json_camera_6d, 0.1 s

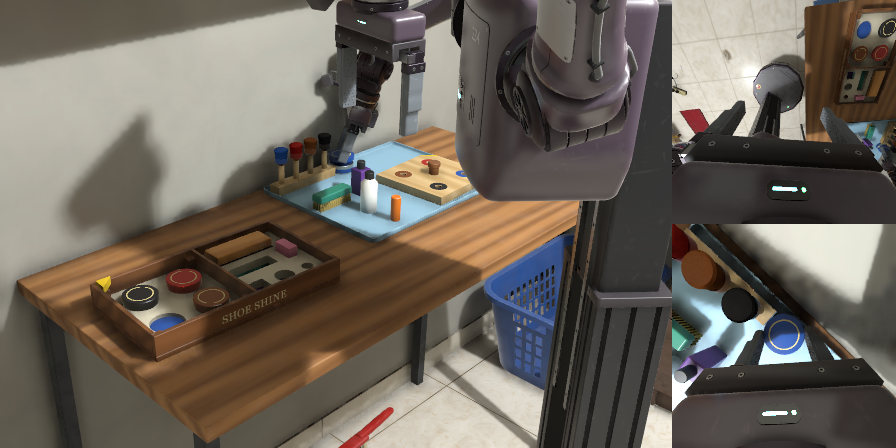R 15 -163 1870, -33 85 41, -4 -44 90, 58. L 48 -135 982, -1 90 45, -56 -37 74, 110. Base. Camera 734, 1 -90 -44
{"right": {"position": [0.015, -0.163, 1.870], "rotation": [-0.945, -0.275, -0.179, -0.040, -0.443, 0.896], "gripper": 0.058}, "left": {"position": [0.048, -0.135, 0.982], "rotation": [-0.827, 0.245, -0.506, -0.562, -0.373, 0.738], "gripper": 0.110}, "base": [0.000, 0.000, 0.000]}

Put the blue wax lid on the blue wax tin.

{"right": {"position": [0.015, -0.161, 1.871], "rotation": [-0.945, -0.275, -0.178, -0.040, -0.442, 0.896], "gripper": 0.049}, "left": {"position": [0.048, -0.135, 0.983], "rotation": [-0.827, 0.246, -0.506, -0.562, -0.373, 0.738], "gripper": 0.110}, "base": [0.000, 0.000, 0.000]}
